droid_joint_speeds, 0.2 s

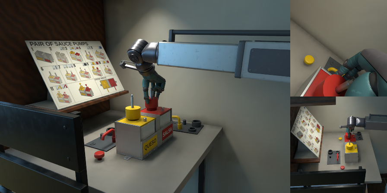R joints 11 94 226 -37 -90 86, 743 -248 171, 2 0 -100, -14 -99 0, 47, tips 14 14 122, 24 76 123, 6 76 123, -8 28 66, -17 30 58. Torso joints 705. Base. Camera 385 603 388, 40 -89 -22, -91 -41 -3

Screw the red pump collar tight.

[0.01, -0.02, 0.179, 0.10, -0.97, 1.38, 0.65, 0.000, 0.000, 0.000, 0.000, 0.000, 0.000, 0.000, 0.000, 0.000, 0.000, 0.002, -0.005, -0.001, 0.005, -0.004, 0.000, 0.000, 0.000, 0.00]
